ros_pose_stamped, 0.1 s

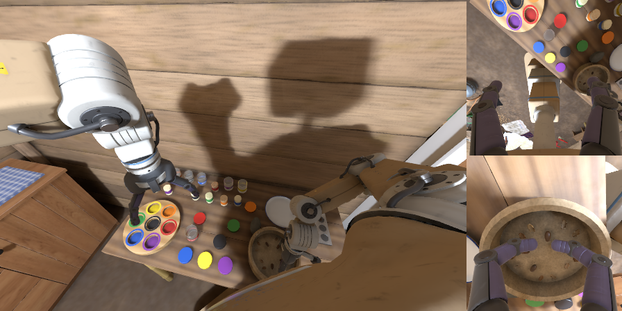R 134 -306 50, 0 1 -100, -43 90 0, 18, tips 0 -17 130, 0 17 130. L 347 -16 390, 0 0 -100, 0 -100 0, 126, tips 0 75 146, 0 -74 147. Base. Head -32 42. Camera 86 -47 745, 63 -39 -67, -53 -85 0
right_pose: {position: {x: 0.1339, y: -0.3056, z: 0.0498}, orientation: {x: -0.221, y: 0.975, z: 0.003, w: 0.002}}
right_gripper: {position: 0.0179}
right_thumb: {thumb_x: 0.0000, thumb_y: -0.0174, thumb_z: 0.1304}
right_index: {index_x: 0.0000, index_y: 0.0172, index_z: 0.1302}
left_pose: {position: {x: 0.3474, y: -0.0156, z: 0.3904}, orientation: {x: -1.000, y: 0.000, z: 0.001, w: 0.001}}
left_gripper: {position: 0.1261}
left_thumb: {thumb_x: 0.0000, thumb_y: 0.0746, thumb_z: 0.1460}
left_index: {index_x: 0.0000, index_y: -0.0740, index_z: 0.1466}
base: {forward: 0.0000, left: 0.0000, turn_left: 0.000}
head: {pan: -0.557, tilt: 0.732}

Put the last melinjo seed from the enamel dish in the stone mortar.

right_pose: {position: {x: 0.1557, y: -0.3436, z: 0.0646}, orientation: {x: -0.107, y: 0.994, z: 0.002, w: 0.001}}
right_gripper: {position: 0.0181}
right_thumb: {thumb_x: 0.0000, thumb_y: -0.0173, thumb_z: 0.1304}
right_index: {index_x: 0.0000, index_y: 0.0173, index_z: 0.1301}
left_pose: {position: {x: 0.3474, y: -0.0156, z: 0.3903}, orientation: {x: -1.000, y: 0.000, z: 0.001, w: 0.000}}
base: {forward: 0.0000, left: -0.0002, turn_left: 0.000}
